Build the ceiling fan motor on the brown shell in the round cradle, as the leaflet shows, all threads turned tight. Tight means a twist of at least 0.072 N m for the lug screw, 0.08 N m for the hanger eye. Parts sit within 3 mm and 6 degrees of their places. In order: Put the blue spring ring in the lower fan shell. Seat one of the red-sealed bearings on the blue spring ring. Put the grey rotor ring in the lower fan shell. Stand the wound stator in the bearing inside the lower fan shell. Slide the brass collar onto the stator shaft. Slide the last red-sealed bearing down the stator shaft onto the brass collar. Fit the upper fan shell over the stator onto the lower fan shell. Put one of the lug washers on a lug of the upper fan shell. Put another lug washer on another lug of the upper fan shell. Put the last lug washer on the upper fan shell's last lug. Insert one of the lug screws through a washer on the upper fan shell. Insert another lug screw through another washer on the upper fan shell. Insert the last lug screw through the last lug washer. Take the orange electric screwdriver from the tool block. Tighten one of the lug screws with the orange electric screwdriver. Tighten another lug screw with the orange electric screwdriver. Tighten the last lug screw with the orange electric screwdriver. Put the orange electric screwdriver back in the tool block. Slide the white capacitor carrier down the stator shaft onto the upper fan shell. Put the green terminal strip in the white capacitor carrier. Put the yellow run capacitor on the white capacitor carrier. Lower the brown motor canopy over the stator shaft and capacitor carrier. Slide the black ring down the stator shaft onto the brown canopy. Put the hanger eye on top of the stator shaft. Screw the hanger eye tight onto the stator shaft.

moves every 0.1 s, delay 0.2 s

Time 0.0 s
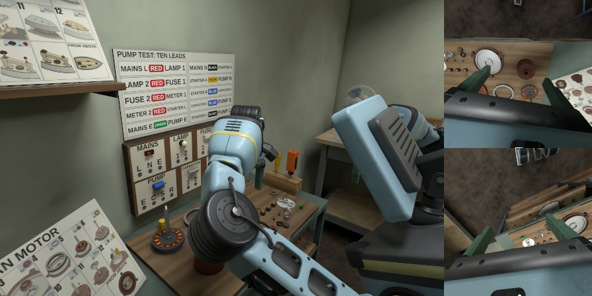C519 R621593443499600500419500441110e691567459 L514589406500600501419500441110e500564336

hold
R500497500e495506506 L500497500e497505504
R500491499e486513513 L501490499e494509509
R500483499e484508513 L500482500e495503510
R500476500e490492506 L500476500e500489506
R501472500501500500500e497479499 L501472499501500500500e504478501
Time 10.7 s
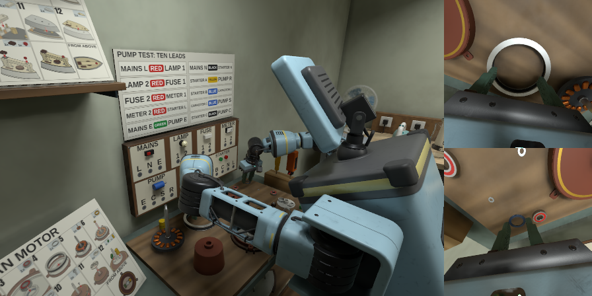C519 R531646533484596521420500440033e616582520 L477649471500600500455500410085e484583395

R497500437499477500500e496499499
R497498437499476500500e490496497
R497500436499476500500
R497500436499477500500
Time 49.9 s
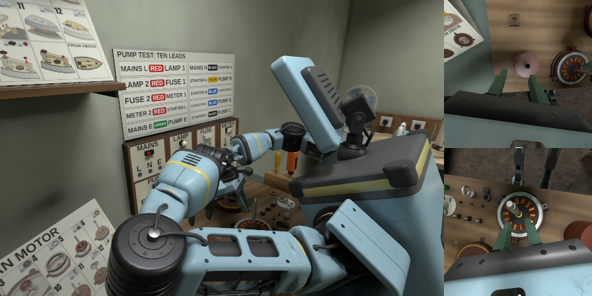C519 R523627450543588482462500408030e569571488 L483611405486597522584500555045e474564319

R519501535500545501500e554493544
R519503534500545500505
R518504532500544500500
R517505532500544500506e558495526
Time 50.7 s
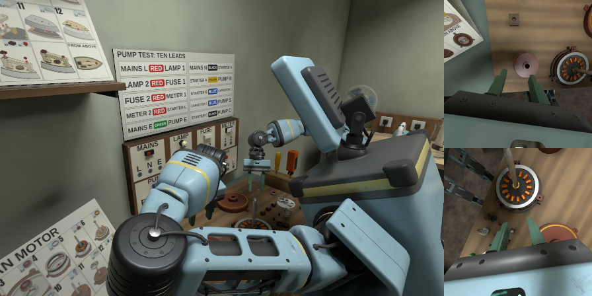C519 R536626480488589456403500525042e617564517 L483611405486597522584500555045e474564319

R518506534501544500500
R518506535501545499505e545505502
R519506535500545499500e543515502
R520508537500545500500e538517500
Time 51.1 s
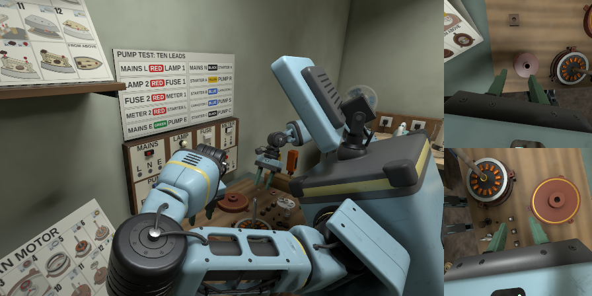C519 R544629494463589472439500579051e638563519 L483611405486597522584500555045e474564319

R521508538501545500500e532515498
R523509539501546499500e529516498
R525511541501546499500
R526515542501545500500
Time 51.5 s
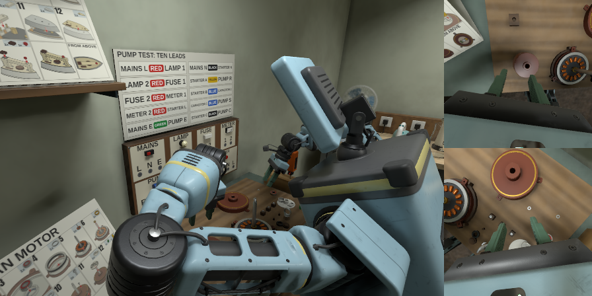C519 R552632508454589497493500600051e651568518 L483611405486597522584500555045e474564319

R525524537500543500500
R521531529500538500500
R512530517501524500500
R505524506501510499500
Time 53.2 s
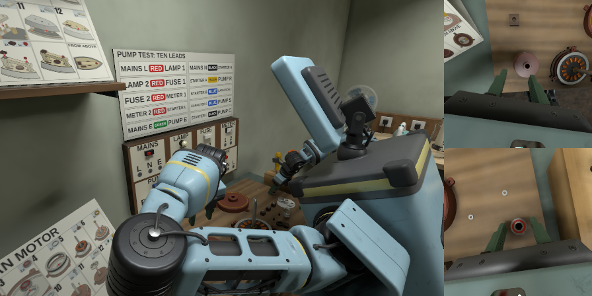C519 R563655527466589530566500575051e654580519 L483611405486597522584500555045e474564319

hold
hold
R500500499500500500460
R500500499500500500460
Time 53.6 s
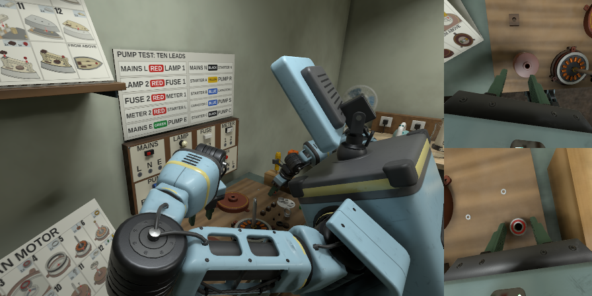C519 R563656528466589530566500575051e654580520 L483611405486597522584500555045e474564319

R500500500500500500460
R500500500500500500490
R500500500500500500490
R500500500500500500490
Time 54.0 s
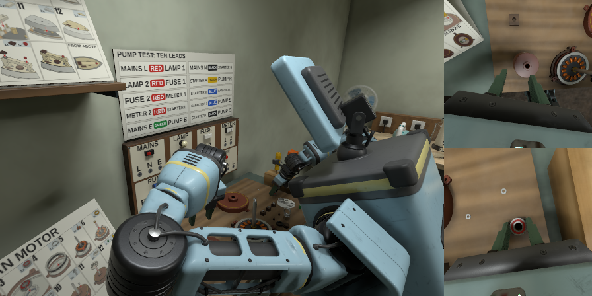C519 R563656527466589530567500575033e654580520 L483611405486597522584500555045e474564319

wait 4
R500492500
R500482500500499500500
R500465500500495500500
R498450498499490500500
R494444490499487500500
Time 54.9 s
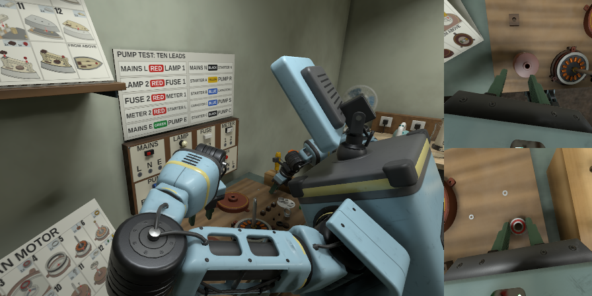C519 R563651527466589530565500576033e657578519 L483611405486597522584500555045e474564319

R489446478500484500500e503482497
R483455464500482500500e491479499
R478464453500481500500e482479501
R476474446500480500500e474483502
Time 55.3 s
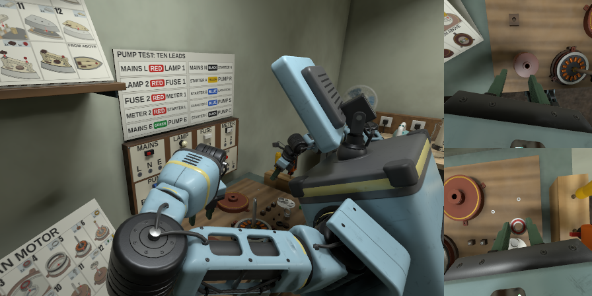C519 R560627521460589522548500588033e658571517 L483611405486597522584500555045e474564319

R474478444499479500500e470482502
R474483442499479500500e466481501
R474485441500479500500e462480499
R474487440500480501500e458480496
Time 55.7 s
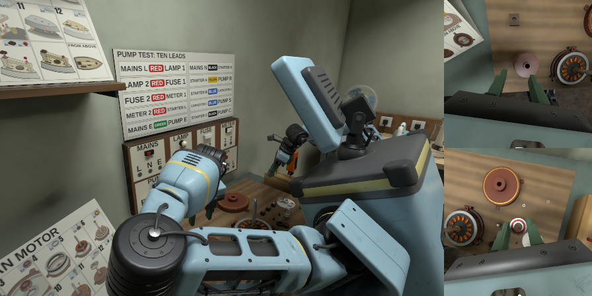C519 R550617497456589509520500598033e645562518 L483611405486597522584500555045e474564319

R474488439499480501500e456482494
R475489440499481500500e454485492
R475490441499483500500e451486488
R476491445499486501500e453485483
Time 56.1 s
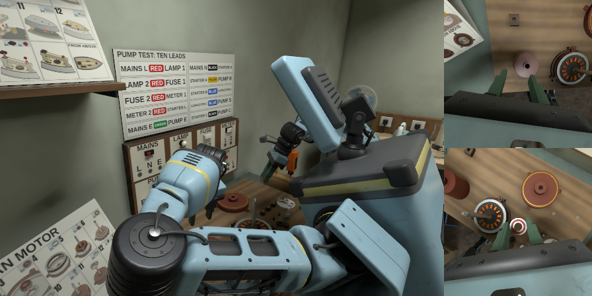C519 R539611471455589496490500599033e626554515 L483611405486597522584500555045e474564319

R478494449500488501500
R485501465500492500500
R493508482
R497509495
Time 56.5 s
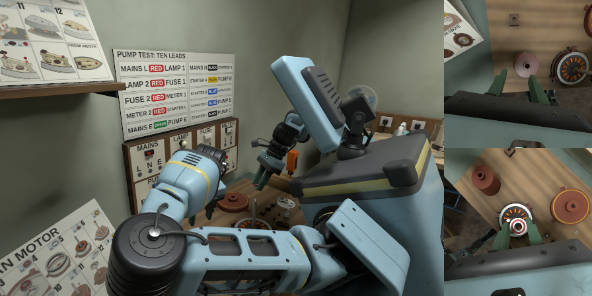C519 R530608448457589487470499595033e607550509 L483611405486597522584500555045e474564319

R500508499
hold
hold
hold
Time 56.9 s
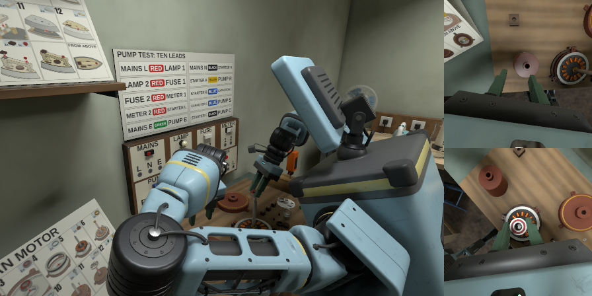C519 R529612446457589486469500595033e605551509 L483611405486597522584500555045e474564319

hold
R500501501
R501504501
R501507500
R501510500
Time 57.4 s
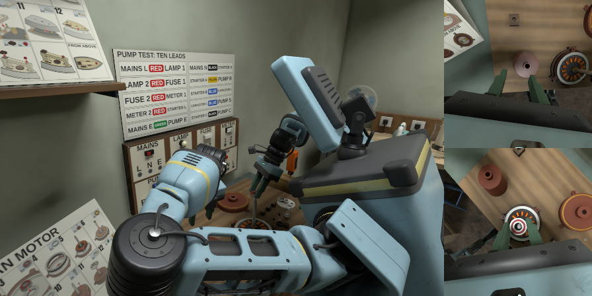C519 R529613446457589486469500595033e605551509 L483611405486597522584500555045e474564319

R501512500
R500513500
R500515500
R500518500
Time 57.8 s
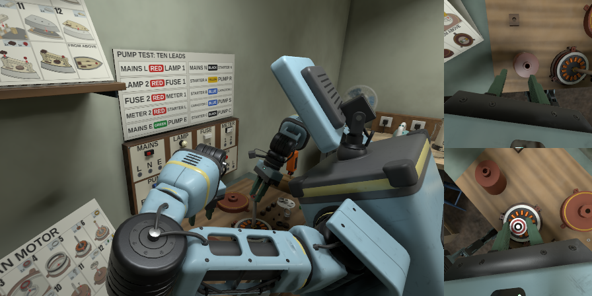C519 R529618446457589486469500595033e604554509 L483611405486597522584500555045e474564319

R501522500e495508501
R500525500e494511502
R500529500e492514502
R500532500e491517502
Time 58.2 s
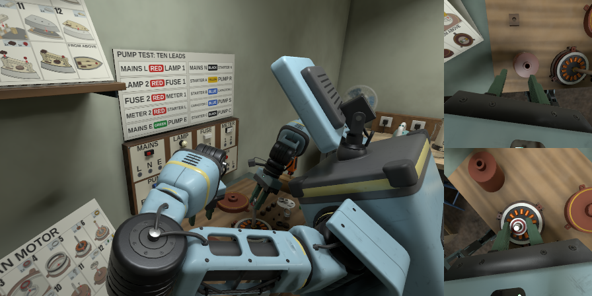C519 R529627446457589486469500595033e602558510 L483611405486597522584500555045e474564319

R501531500e492519502
R501528500e493519502
R501522499e494515501
R500515500e496508500
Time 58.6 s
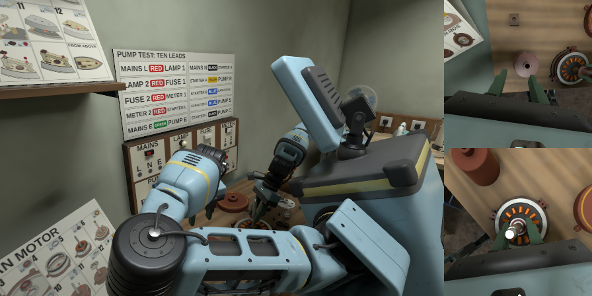C519 R529640446457589486469500595033e598566511 L483611405486597522584500555045e474564319

R500510500
R500504500
hold
hold
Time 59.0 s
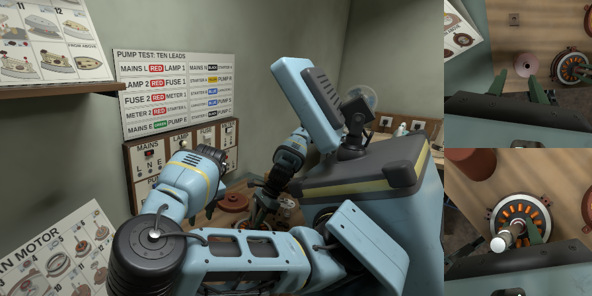C519 R529644446457589486469500595033e597568511 L483611405486597522584500555045e474565319

hold
R500501500
R500501500500499500510
R500501500500499500509
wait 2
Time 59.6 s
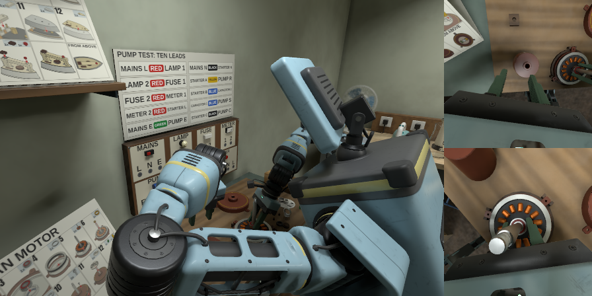C519 R529645446457589485468500595042e597569511 L483611405486597522584500555045e474565319

hold
hold
R503494501
R507486502
R513472504
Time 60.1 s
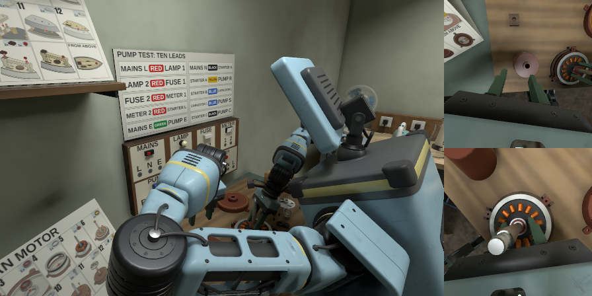C519 R530644446457589485468500595042e598568511 L483611405486597522584500555045e474565319

R519460507500501500500e528472504
R520454512500506500500e534469504
R516455519500511500503e535474503
R501472534500515499500e527488503
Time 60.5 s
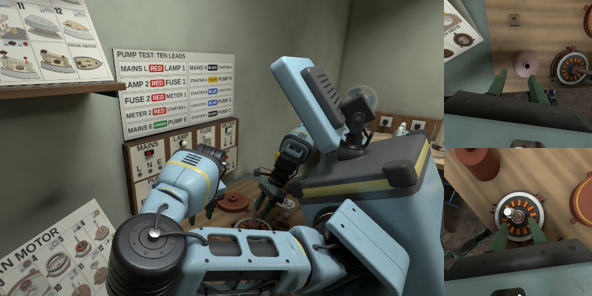C519 R536631449457589486469500595042e605562513 L483611405486597522584500555045e474564319

R484491547500517499507e516499504
R474504554500520499500e504505503
R471509554500522499508e494507501
R470511552501522499500e488508500
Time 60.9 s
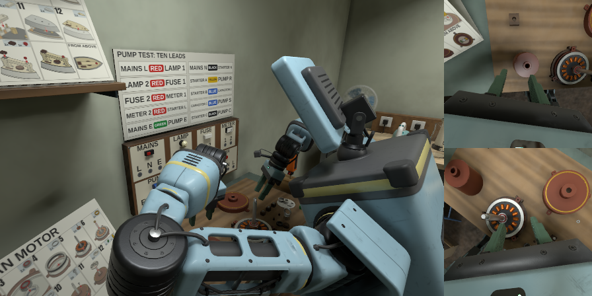C519 R532622467455589498496500600052e617556514 L483611405486597522584500555045e474564319

R471513551501522500500e486508499
R472516550501521500500e483509498
R473519549500519500500
R477524540500516500500
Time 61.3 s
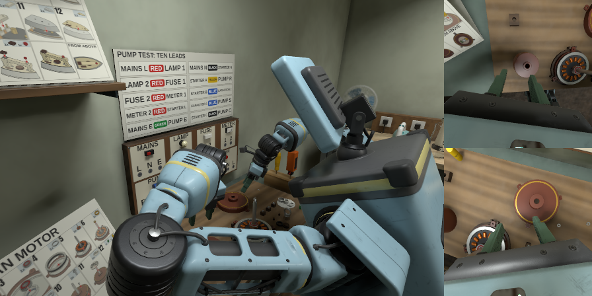C519 R520627489458590512528500596060e611560514 L483611405486597522584500555045e474564319

R483530529501512500503
R491528515501507500500
R497521505
R500513500
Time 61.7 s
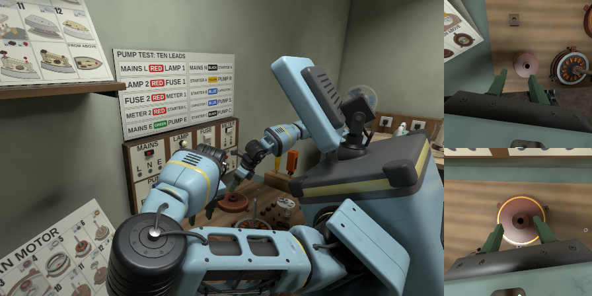C519 R512638502461590519545500589063e604567514 L483611405486597522584500555045e474564319

R500508499
R500504499
hold
hold
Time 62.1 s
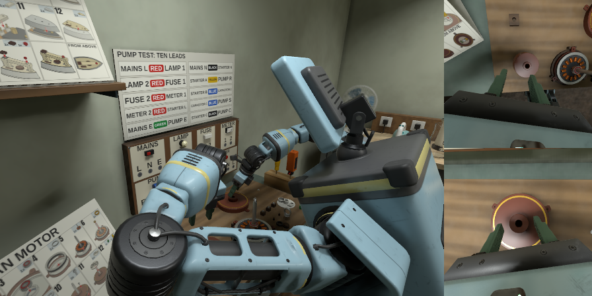C519 R512642502461590519545500589063e603569514 L483611405486597522584500555045e474564319

R499503500
R499507500e498500499
R498510500
R498510500
R499510500
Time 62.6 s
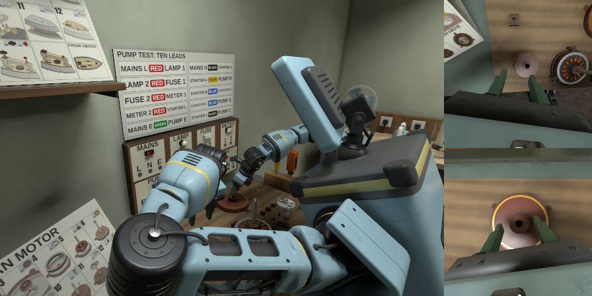C519 R512644502461590519545500589063e603569514 L483611405486597522584500555045e474564319

R500509500
R500508500
R500506500
R500503500
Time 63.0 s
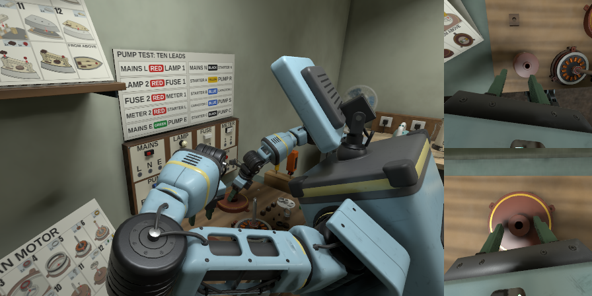C519 R511648502461590519545500589063e602571514 L483611405486597522584500555045e474564319

R500502500
hold
R500501500500500500460
R500500500500500500460
